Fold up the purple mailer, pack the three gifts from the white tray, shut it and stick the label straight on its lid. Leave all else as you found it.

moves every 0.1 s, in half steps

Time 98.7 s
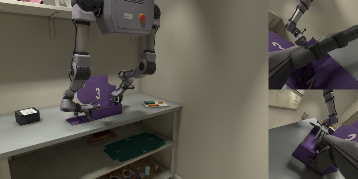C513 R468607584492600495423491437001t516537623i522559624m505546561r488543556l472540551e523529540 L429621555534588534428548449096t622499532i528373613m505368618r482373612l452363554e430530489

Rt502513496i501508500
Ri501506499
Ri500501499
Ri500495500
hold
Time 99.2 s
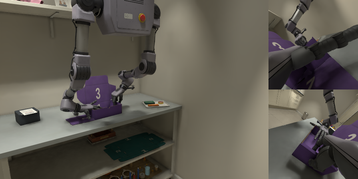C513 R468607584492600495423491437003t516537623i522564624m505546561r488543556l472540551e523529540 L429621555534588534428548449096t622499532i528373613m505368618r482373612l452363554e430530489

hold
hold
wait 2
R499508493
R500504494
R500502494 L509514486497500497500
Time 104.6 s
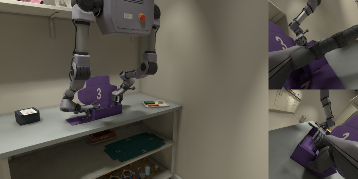C513 R467606583486598489424482438007t514530625i521557624m505546565r489541561l473538555e526530543 L432620551543587523433548443096t622499532i528373613m505368618r482373612l452363553e430530490

hold
Rt501505499i500497499
Rt501505499
R503506497503500497500t501506499i500496499
R504510499504500496500
R504510499503500494500
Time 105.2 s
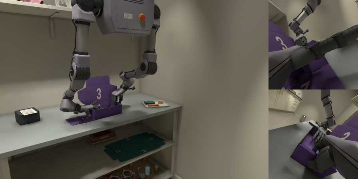C513 R467606583487599490423484438004t515531624i521556624m505546565r489541561l473538555e525529542 L432620551543587524433548443096t622499532i528373613m505368618r482373612l452363553e430530490

R504510499503500494500t501505498i500497499
R504510499m500499501
hold
Rt501505499m500499502
hold
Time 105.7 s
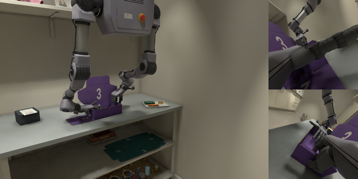C513 R467607583489599492423487438003t515532624i521555623m505546564r489541561l473538555e524529541 L432620551543587524433548443096t622499532i528373613m505368618r482373612l452363553e430530490

Rt501508498i500498500m500497510r500499504l500500504
R504510499500500497500t501516495i499490496m500497507r500500502l500500501
R504510499501500496500t503524491i499482491m500498503r500501498l500501498
R503512497501500496500m500500499r500500497l500500498
R504512499t503523491i499482491m500500498r500500497l500500498
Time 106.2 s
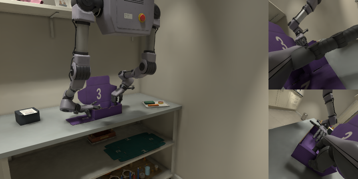C513 R467607583491599494423489437000t515534623i521553623m505545565r489541561l473539555e524529540 L432620551543587524433548443096t622499532i528373613m505368618r482373612l452363553e430530490

R504512499500500497500r500501497l500501498
Rm500499499r500501497l500501498
Rm500499499r500501497l500501498
Rl500501498
hold
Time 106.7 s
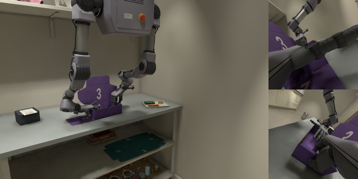C513 R467607583492600495423490437000t515535623i521553623m505546563r488542557l472540552e523529540 L432620551543587524433548443096t622499532i528373613m505368618r482373612l452363553e430530490

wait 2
R504514499t503521492i499484492r500501499l500500499
R504516499t503520493i499485493
R506518500t502520493i499486494
R506522500t502519493
R507524499i499487494
R507526499t502518494
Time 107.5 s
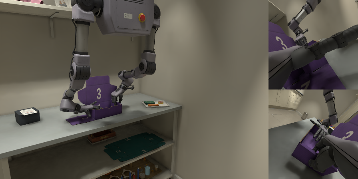C513 R467607583492600495423490437000t515535623i521554623m505547562r488543556l472540551e523529540 L432620551543587524433548443096t622499532i528373613m505368618r482373612l452363553e430530490

hold
R507528499
Rt502517494
Ri499488495
hold
hold
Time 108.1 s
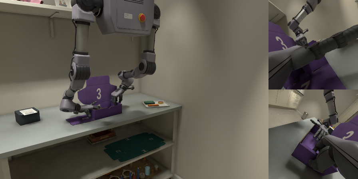C513 R467607583492600495423491437000t515535623i521553623m505547562r488543556l472540551e523529540 L432620551543587524433548443096t622499532i528373613m505368618r482373612l452363553e430530490

R507516499t501509497i500494497m500499501
R506508497t500499500i500499500m500500501
R503500497493498504500i500500499
R501494496490498507500i500501500
R501490496491500508500t501500500
R500488497493500510500t501500500i500501500
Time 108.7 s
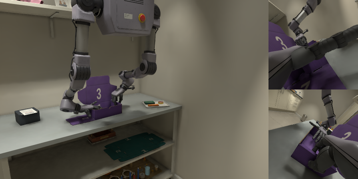C513 R467606583488599491424485437005t515531624i521555623m505547563r488543556l472540551e525530542 L432620551543587524433548443096t622499532i528373613m505368618r482373612l452363553e430530490

Rt500496500i500505501m500499501r500499502l500499501
R500498497t500495500i501508502m500499505r500499505l500499504
Rt500495500i501508502m500500506r500499505l501498505
Rt500498500i501506501m500498507r500499505l500498505
Rm500498506r500499505l500499504
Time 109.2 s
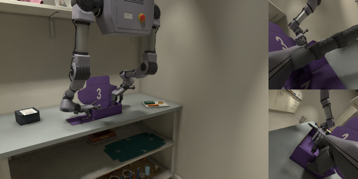C513 R467605583486598489424482437014t515526624i522565625m505546569r488542561l473538556e526530542 L432620551543587524433549443096t622499532i528373613m505368618r482373612l452363553e430530490

R503494497i500502500r500499504l500500503
R503474497497500503500m500499503r500499503l500500502
R500454497493502507500i500501500
R500446497490500510500
R496452493487500513500
